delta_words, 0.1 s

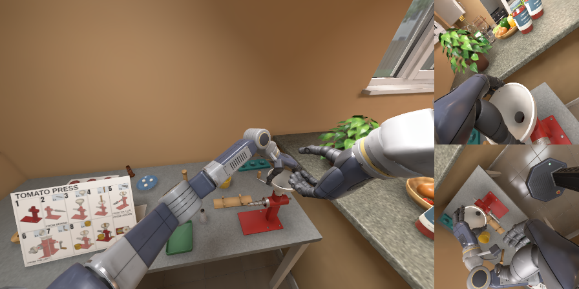R 201 219 258, -26 35 90, 11 94 -33, 42, tips 15 18 124, 21 76 125, 4 75 126, -12 76 122, -28 78 109. L 268 432 413, 12 99 -1, -98 12 -15, 96, tips 16 19 119, 20 -109 123, 4 -106 125, -13 -103 122, -28 -101 104. Base. Camera 722, 0 54 84, 100 0 0

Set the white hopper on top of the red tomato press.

R right 0 tipaway 0 close 1t500500500i500501500m500500500r500499500l500500500 L down 6 near 1 tipaway 0t499495501i499507503m501503501r501503501l500500500 B500500500
